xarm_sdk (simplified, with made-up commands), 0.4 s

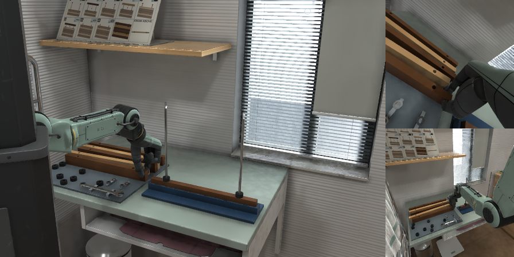R 441 -414 786, 0 0 -100, 68 -73 0, 4, tips 20 38 148, 22 72 150, 8 52 81, -14 49 72. Base. Camera -745 -152 1342, 89 -33 -31, -34 -94 1
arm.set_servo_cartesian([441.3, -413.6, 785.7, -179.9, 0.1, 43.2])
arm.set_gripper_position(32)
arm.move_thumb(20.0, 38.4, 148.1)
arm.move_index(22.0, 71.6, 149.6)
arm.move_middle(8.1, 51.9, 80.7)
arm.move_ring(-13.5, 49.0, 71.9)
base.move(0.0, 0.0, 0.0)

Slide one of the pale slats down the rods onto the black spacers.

arm.set_servo_cartesian([437.2, -409.5, 787.4, -179.9, 0.1, 43.0])
arm.set_gripper_position(0)
arm.move_thumb(21.7, 54.7, 143.2)
arm.move_index(24.3, 56.3, 144.3)
arm.move_middle(8.2, 53.0, 76.4)
arm.move_ring(-13.5, 50.1, 68.7)
